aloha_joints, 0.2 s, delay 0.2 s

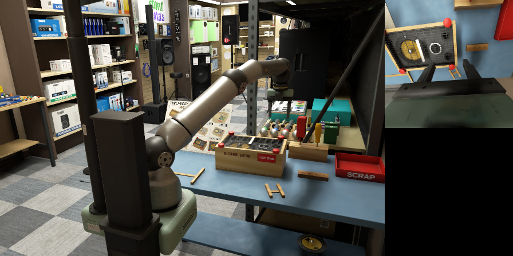R joints 32 56 22 39 -18 87 -18, 671 -286 278, 0 0 -100, 0 -100 0, 70. Torso joints 547. Base. Camera -688 -463 655, 86 40 -31, 40 -91 -4
[0.553, 0.973, 0.380, 0.683, -0.309, 1.526, -0.319, 0.63, 0.547, 0.000, 0.000, 0.000]

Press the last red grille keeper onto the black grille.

done
